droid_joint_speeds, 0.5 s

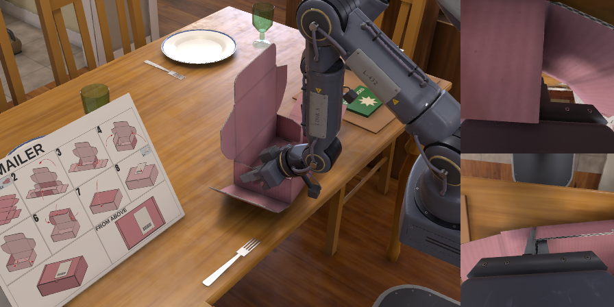R joints -29 62 -14 92 -4 45 20, 435 -34 29, -19 -2 -98, -8 100 0, 2. L joints -11 58 -20 125 6 -54 -4, 512 205 41, 79 5 -61, -7 100 0, 2. Torso joints 513. Base. Camera -95 1161 941, 45 -66 -59, -82 -57 0

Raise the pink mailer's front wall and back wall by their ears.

[0.00, 0.00, 0.00, 0.00, 0.00, 0.00, 0.00, 0.78, 0.02, 0.00, -0.01, 0.00, -0.05, -0.04, 0.01, 1.00, 0.000, 0.000, 0.000, 0.000]
